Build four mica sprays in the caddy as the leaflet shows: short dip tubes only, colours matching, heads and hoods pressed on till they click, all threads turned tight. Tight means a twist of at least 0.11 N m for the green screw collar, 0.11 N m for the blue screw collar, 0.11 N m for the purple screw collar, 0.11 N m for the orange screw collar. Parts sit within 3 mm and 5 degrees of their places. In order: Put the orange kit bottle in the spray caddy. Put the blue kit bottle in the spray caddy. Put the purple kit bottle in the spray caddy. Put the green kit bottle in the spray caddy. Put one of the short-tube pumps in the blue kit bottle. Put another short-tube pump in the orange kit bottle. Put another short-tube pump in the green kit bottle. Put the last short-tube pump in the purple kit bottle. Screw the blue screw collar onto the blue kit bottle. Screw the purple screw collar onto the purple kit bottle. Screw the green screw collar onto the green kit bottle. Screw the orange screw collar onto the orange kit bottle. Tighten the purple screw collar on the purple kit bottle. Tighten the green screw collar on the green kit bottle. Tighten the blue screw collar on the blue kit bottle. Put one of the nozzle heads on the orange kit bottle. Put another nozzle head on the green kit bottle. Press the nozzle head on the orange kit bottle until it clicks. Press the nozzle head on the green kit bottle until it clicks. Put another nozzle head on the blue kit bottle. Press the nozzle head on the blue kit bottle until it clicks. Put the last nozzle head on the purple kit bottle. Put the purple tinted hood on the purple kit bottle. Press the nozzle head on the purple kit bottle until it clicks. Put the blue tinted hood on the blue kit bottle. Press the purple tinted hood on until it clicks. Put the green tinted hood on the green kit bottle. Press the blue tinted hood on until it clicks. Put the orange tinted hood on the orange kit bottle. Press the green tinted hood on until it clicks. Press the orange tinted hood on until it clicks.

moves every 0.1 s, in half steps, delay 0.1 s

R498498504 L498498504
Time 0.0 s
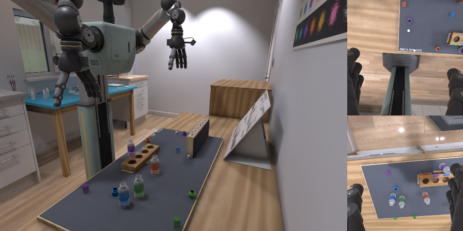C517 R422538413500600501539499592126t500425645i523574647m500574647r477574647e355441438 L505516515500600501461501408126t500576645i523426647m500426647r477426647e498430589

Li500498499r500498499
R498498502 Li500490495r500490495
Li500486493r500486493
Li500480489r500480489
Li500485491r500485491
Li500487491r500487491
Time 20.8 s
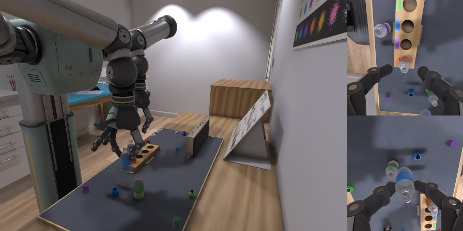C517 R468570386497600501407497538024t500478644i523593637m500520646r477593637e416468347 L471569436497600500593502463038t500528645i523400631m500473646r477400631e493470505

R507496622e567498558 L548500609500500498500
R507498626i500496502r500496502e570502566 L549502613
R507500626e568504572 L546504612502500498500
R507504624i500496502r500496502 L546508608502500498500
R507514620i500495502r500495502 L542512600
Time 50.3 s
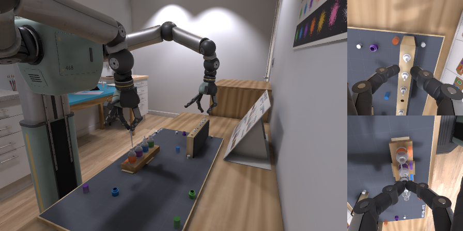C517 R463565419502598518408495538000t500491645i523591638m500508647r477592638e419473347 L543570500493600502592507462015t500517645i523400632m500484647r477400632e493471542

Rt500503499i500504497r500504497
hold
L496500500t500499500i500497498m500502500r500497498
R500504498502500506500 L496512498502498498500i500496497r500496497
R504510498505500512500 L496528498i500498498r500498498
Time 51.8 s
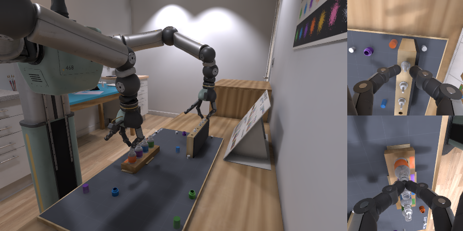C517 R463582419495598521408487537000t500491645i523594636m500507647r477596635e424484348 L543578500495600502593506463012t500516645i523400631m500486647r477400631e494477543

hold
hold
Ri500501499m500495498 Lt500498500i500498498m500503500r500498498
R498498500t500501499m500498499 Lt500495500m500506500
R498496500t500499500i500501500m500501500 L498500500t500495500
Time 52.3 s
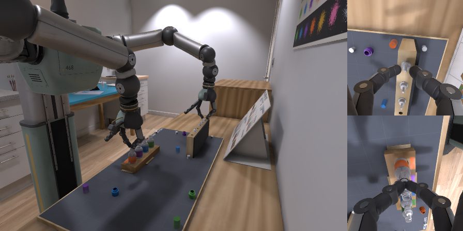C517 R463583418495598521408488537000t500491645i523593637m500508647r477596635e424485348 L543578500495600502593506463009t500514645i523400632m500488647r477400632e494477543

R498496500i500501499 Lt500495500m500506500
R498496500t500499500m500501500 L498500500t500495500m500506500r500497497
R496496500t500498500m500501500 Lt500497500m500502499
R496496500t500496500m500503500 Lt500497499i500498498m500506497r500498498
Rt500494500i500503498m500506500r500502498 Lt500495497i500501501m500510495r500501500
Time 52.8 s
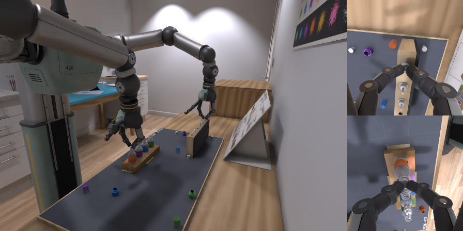C517 R463582419495598521408488537004t500488645i523594636m500510647r477596635e424484348 L543579500495600502593506463001t500510646i523401632m500492647r477401632e494477543

Rt500496500i500506496m500505499r500504496 L498500500i500504503r500503503
Ri500506495m500503499 Lt500494497i500505504m500510496r500504503
R498494498i500505496m500500499r500508494 L496496500i500505504r500503502
R498476498t500497500m500503500r500507494 L496478500i500505504r500503502
R495460490498494498500t500493500m500506500 L498454500r500505503
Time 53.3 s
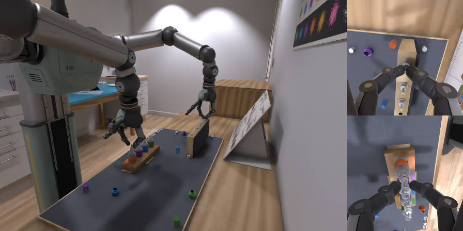C517 R463580418495598521408488537012t500484645i523601631m500514646r477600632e424483348 L543577500495600502593506463000t500510645i523407637m500493647r477407637e494476543

R490468459494472494500t500492500i500502498m500508500 L496430498i500502501r500505503
R486490423489448491500e469470482 L496414498r500505503
R482526403487436489500e469486480 L494410498r500505503
R482558397485432491500e477506481 L490412493r500505503
R482572399484432493500e485518485 L467428476e483454491
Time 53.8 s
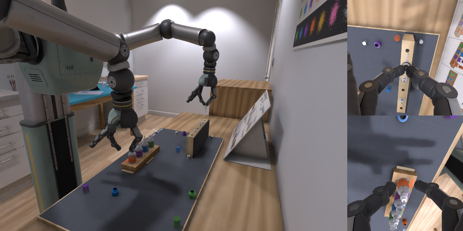C517 R460582398495599510400496493028t500477645i523602629m500522646r477602630e416479343 L542556499495600502593505463000t500510645i523413641m500493647r477414641e491466544

R484570405484436495500e487518487 L437450458e482454493
R486552427488450497500 L415478445e490474497
R489534451492464498500 L402500436e498492494
R495516476496482498500 L398516432
L396524430
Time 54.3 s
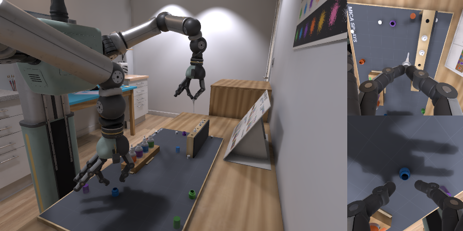C517 R457595380496600499411496454028t500476645i523603629m500522646r477602630e413482340 L523550486496600503593505463000t500510645i523413642m500493647r477416642e488459545

L398524430
R498498502498500500500 L396524430
L396524432e513504445
L398524430e512502435
L402526434e512508429
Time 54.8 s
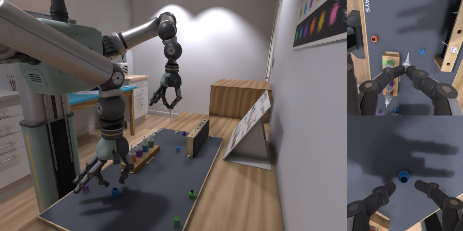C517 R458595380496600498412496453028t500476645i523603629m500522646r477602630e413482341 L495557466496600503593505463000t500510645i523413642m500493647r477416642e490460535

L410530439
L431530456
L458526474
L481516491
hold
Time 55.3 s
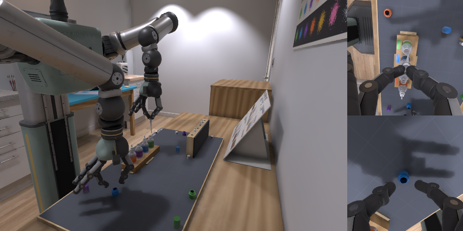C517 R457595380496600498412496453028t500476645i523603629m500522646r477602630e414482341 L477565453496600503593505463000t500510645i523413642m500493647r477416642e493464519

hold
hold
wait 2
R500498502 L500498502
R500498504 L500498504
hold
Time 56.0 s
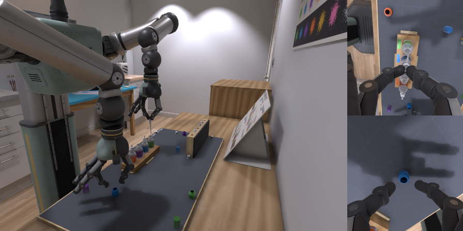C517 R458595380496600498412496453028t500476645i523603629m500522646r477602630e414482341 L477565453495600502593505463000t500510645i523413642m500493647r477416642e493464519

hold
hold
L498504500502500506500
L498512498503500510500
L500520500
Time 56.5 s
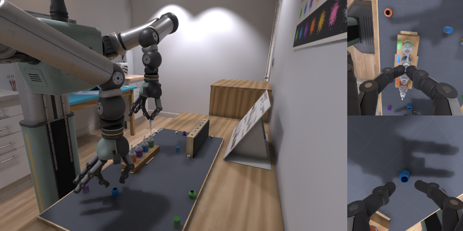C517 R458595380496600498412496453028t500476645i523603629m500522646r477602630e414482341 L477566454494600503593507463000t500510645i523413642m500493647r477416642e493465518

L500526502500500502500
L498532502
L498538502
L498544502
L498546502
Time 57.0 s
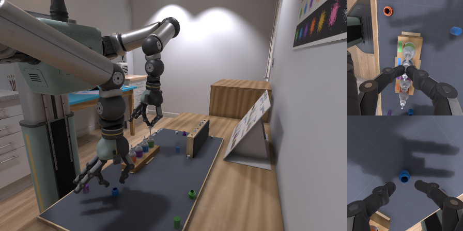C517 R458595380496600498412496453028t500476645i523603629m500522646r477602630e414482341 L477575453491599504592510463000t500510645i523413642m500493647r477416642e496472516

L498540502e503520486
L498528502
R498498502 L498512500
hold
hold
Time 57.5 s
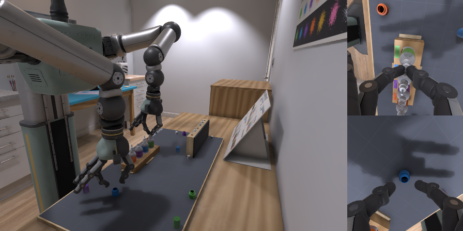C517 R458595380496600498412496453028t500476645i523603629m500522646r477602630e414482341 L477583453491599504592510463000t500510645i523413642m500493647r477416642e496475514

hold
L498500504t500497499i500498499m500505498
L498498504t500501500i500499500m500501500
L498496502m500499500
L498496502t500501500
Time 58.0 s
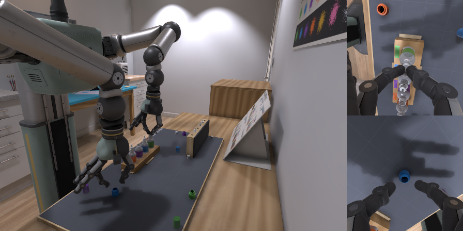C517 R458595380496600498412496453028t500476645i523603629m500522646r477602630e414482341 L477582453491600504592510463001t500511645i523413641m500492647r477416642e496475514

L498496502t500501500i500501500m500499500
L498492502t500501500i500500501m500499500r500499499
L500476504t500505500i500498499m500494500r500498499
L506460506t500506500i500491494m500493500r500490494
L531452516i500493495r500487491
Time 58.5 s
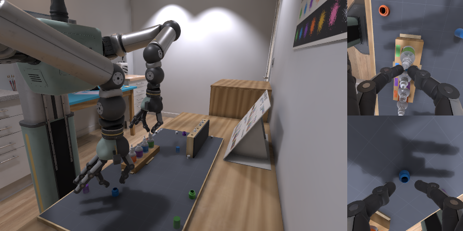C517 R458595380496600498412496453028t500476645i523603629m500522646r477602630e414482341 L478579454491600504592510463007t500514645i523412641m500489647r477415642e496473515

L560452529t500502500i500489492r500488491
L585464541500500498500t500501500i500492493r500490492
L597478547i500493494m500500499
L603486550500500498500i500496497r500496497
L605488550i500493494r500498498e496492528
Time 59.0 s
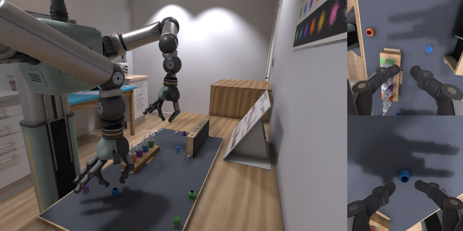C517 R458595380496600498412496453028t500476645i523603629m500522646r477602630e414482341 L498570463491600503592509463015t500517645i523402634m500485647r477399631e494468526

L605490552500500496500i500496496e495492520
L605492550
L601496548500502496500
L593500545
L568508532
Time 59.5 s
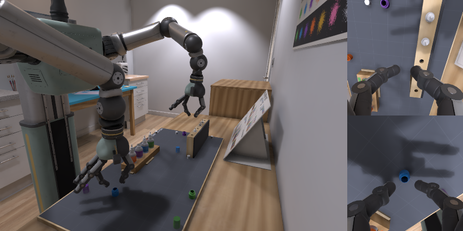C517 R458595380496600498412496453028t500476645i523603629m500522646r477602630e414482341 L529568477493600503592507462015t500517645i523398629m500485646r477398629e494468532

L541514520
L517510509
L502502502
L498498500500500498500
hold
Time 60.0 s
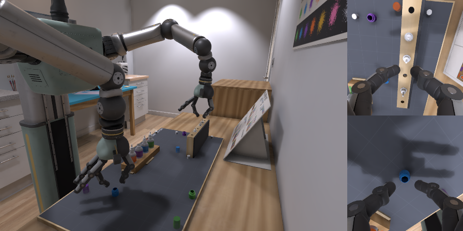C517 R458595380496600498412496453028t500476645i523603629m500522646r477602630e414482341 L535570480494600503592507462015t500517645i523398629m500485646r477398629e495469531

hold
hold
L496500500
hold
L496498500
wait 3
L498514500498498498500t500499500m500501500
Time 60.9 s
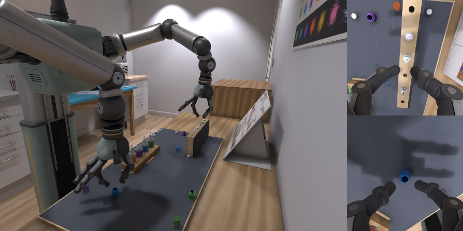C517 R458595380496600498412496453028t500476645i523603629m500522646r477602630e414482341 L535570480494600503592507462015t500517645i523398629m500485646r477398629e495469531

L498530500t500495498i500502502m500506498r500502502
L498536502t500498500i500499500m500501500r500499500e510534497
L498532500t500497499i500500501m500502499r500500501e510534497
L498520502t500501500i500499499m500498501r500499499
hold
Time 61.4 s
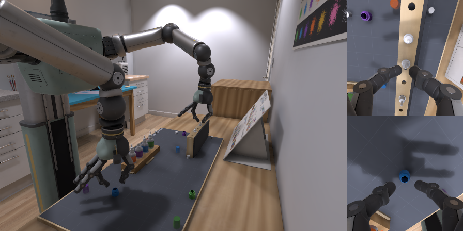C517 R458595380496600498412496453028t500476645i523603629m500522646r477602630e414482341 L535578480495600502593506463010t500515644i523397629m500487646r477397629e496475532

Lt500501501r500499499
Lr500498498
Lt500499500m500501500
L498498500t500496500m500504500
L496498500t500495500
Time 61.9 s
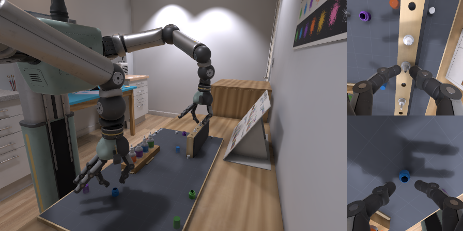C517 R458595380496600498412496453028t500476645i523603629m500522646r477602630e414482341 L535578480495600502593506463011t500515645i523397629m500487646r477400632e496476532

L496498500t500495500m500504500
Lt500495500m500504500
L498500500t500495500m500504500
Lt500497500m500502500
Lt500497499i500502502m500505498r500498498
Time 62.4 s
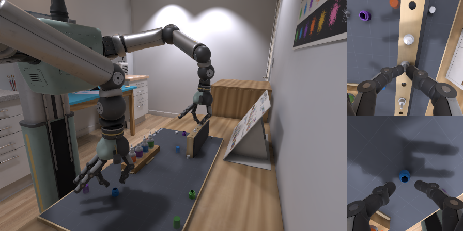C517 R458595380496600498412496453028t500476645i523603629m500522646r477602630e414482341 L535579479495600502593506463001t500510645i523397629m500491647r477400632e496476532

Lt500496497i500506505m500508496r500501501
Lr500504503
Lt500494497i500506505m500509496r500505504
L498496502t500494498i500506505r500505504
L498476502i500506505m500508497r500506504
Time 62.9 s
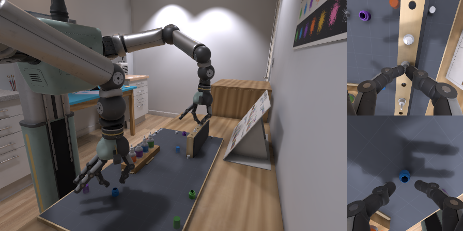C517 R458595380496600498412496453028t500476645i523603629m500522646r477602630e414482341 L535579479495600502593506463000t500509644i523403634m500492646r477405635e496476532

L498452500i500507505r500504503
L496430500i500504503
L496416500m500509497r500502501
L496408498i500501501r500501500
L490408495i500499500e481450491
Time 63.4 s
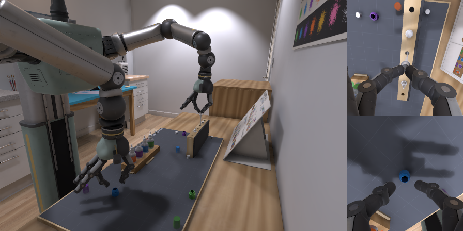C517 R458595380496600498412496453028t500476645i523603629m500522646r477602630e414482341 L535560479495600502593505463000t500509645i523410639m500492647r477411640e493466534

L469420480m500509496r500503501e477442483
L444438461r500505503e481452481
L419472445r500506503e491478482
L404504435e501498476
L400524432e508508467
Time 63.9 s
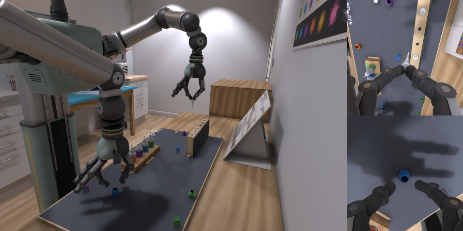C517 R458595380496600498412496453028t500476645i523603629m500522646r477602630e414482341 L521547469495600502593505463000t500509645i523410639m500492647r477416642e489456532

L398532428e512514457
L398536428e511518447
L396536428e509520439
L398534428e506520432
L398534430e502520424
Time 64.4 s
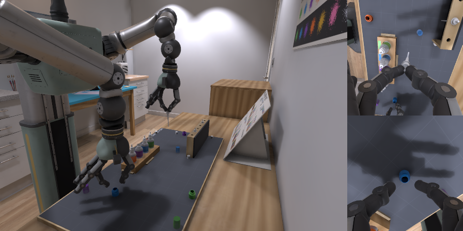C517 R458595380496600498412496453028t500476645i523603629m500522646r477602630e414482341 L493556449495600502593505463000t500509645i523410639m500492647r477417642e491459520

L398534432e497522418
L406530437e493522420
L427522450498500502500e492520436
L450516467
L475508487
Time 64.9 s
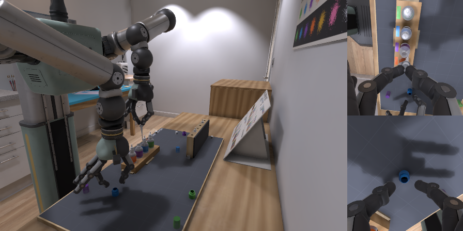C517 R458595380496600498412496453028t500476645i523603629m500522646r477602630e414482341 L470565432495600502593505463000t500509645i523410639m500492647r477417642e490464499

hold
L500498504
hold
hold
hold
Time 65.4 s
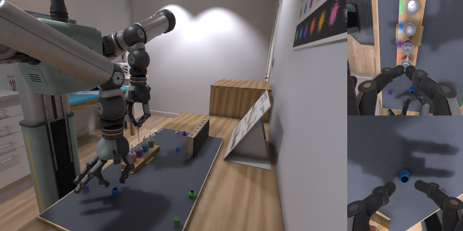C517 R458595380496600498412496453028t500476645i523603629m500522646r477602630e414482341 L468565431495600502593506463000t500509645i523410639m500492647r477417642e489465496

hold
L500498504
hold
hold
hold
R498514504 L500508502502500502500
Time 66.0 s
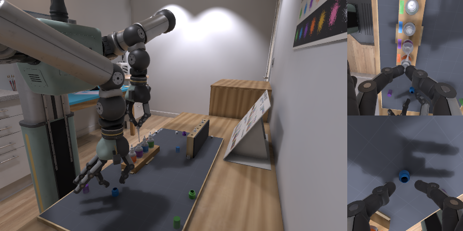C517 R458595380496600498412496453028t500476645i523603629m500522646r477602630e414482341 L468565431495600502593506463000t500509645i523410639m500492647r477417642e489465497

R496530504e504532496 L500518502502500506500
R496538502e502546494 L502526502502500508500
R498534502 L502528502502500506500
R500520502500500498500 L500534502502500504500
L498540502
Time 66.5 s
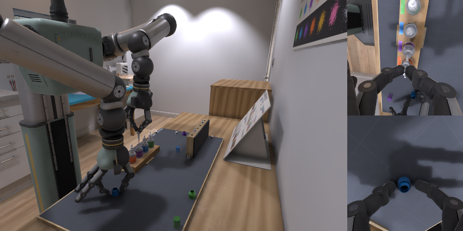C517 R457603381496600498412496453028t500476645i523603629m500522646r477602630e415489340 L469572431490599504592511463000t500509645i523410639m500492647r477417642e490470495

L498540502
L498536502
L498530504
L500522504
L500512502
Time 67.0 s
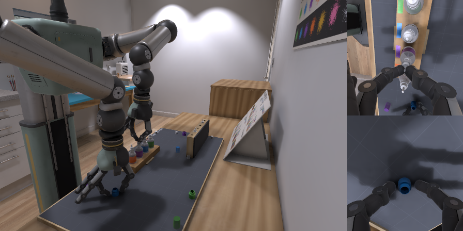C517 R457603380497600498412496453028t500476645i523603629m500522646r477602630e414490340 L469582431489599505592512463000t500509645i523410639m500492647r477417642e492476493

hold
L498500502
hold
Rt500502500m500499500 Lt500496498m500507497r500501501
R498500504t500505500m500495500 L498498502t500499499i500499500m500502499r500501500
R498500506 L498496502t500501500m500499500r500500499
R498500506t500505500m500495500 Lr500499500
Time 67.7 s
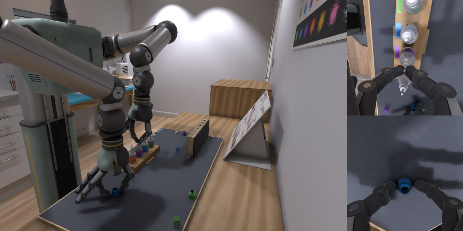C517 R457604381497600498412496453026t500478645i523603629m500521646r477602630e414490340 L469582431489599504592512463000t500509645i523410639m500492647r477418643e492477492

R498500504t500505500m500495500 L500496504t500501500i500500501r500499500
Rt500505500m500495500 L500494504t500501500m500499500
R498494502t500503499i500499501m500496499 L498492502t500504500m500497500
R498482500t500506497i500495504m500490496r500496503 L498478502t500508500i500496497m500493500r500494496
R500466502t500510496i500494505m500484493r500494505 L502460508500498500500t500510500i500491493m500491500r500488492
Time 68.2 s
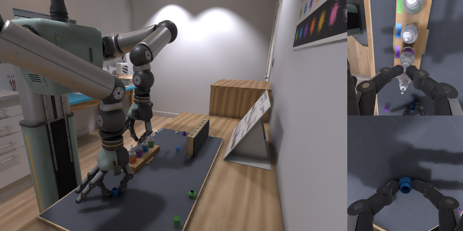C517 R457604381497600498412496453017t500482646i523602629m500517647r477602630e415490340 L469581431489599504592512463004t500511645i523411640m500489647r477417642e492477493

R500444504t500510496i500494505m500484493r500494505 L518452531500488498500t500511500i500492494m500490500r500485490e504466540
R500428508t500511496i500494505m500483493r500494505 L533458558502474496500i500495496r500487491
R503424520500498500500i500494505m500484494r500494505 L549482579502464496500i500491492r500491494
R506426536i500493505r500493505 L559508593502458496500r500495496
R513438557500498502500i500493504r500493504 L564528598502456496500i500492494
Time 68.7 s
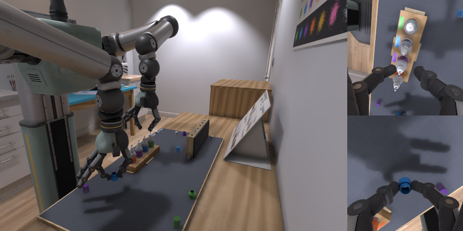C517 R458588383498600498412497453015t500483645i523594636m500516646r477594636e412482339 L476572442491600503597509480027t500523645i523406637m500478647r477400631e494471506

R518452575500496502500 L562534599500456496500i500494495e510520598
R521466591i500495503r500495503e561476553 L562536599500454496500i500494495
R522476599500496500500i500493504r500493504e568482562 L562536599502454496500i500497497
R522484605500494500500 L562536601502454498500
R524490605 L562534597500456498500
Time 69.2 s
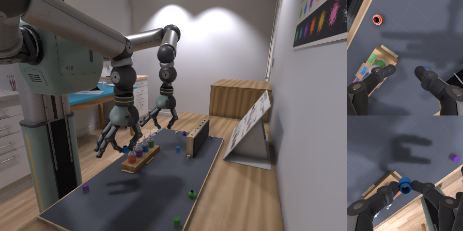C517 R463577403497600498413496450015t500483645i523585642m500516646r477585642e424474351 L493582469494600501597506523028t500524645i523398630m500478647r477398629e496477534

R524490605500496500500e563484583 L564536597500454496500i500497497
R522490603500496500500i500498501r500498501e555472591 L562536597500454496500
R522494599502496500500e549488587 L559534593500456496500
R519500587502496500500e542506576 L555532587500460496500
R512508561e529510552 L542522564500470498500
